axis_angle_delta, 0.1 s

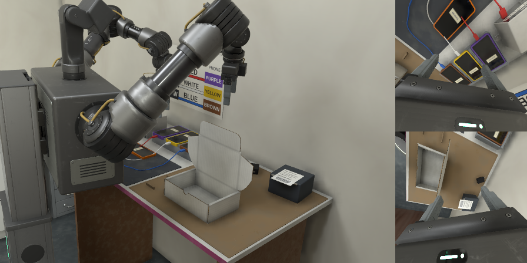R 528 -89 351, 10 14 -98, 70 70 17, 90. L 476 310 181, 0 0 -100, 67 74 0, 101. Base. Camera -200 -1119 690, 48 80 -35, 87 -49 5

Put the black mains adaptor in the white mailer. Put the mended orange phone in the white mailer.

right position: 2.3 0.5 -2.1; rotation: 0.31 0.07 -0.95 9.4; gripper: 8.7
left position: -2.5 0.5 -3.0; rotation: 0.01 0.00 -1.00 9.0; gripper: 9.9
base: 0.0 0.0 0.0
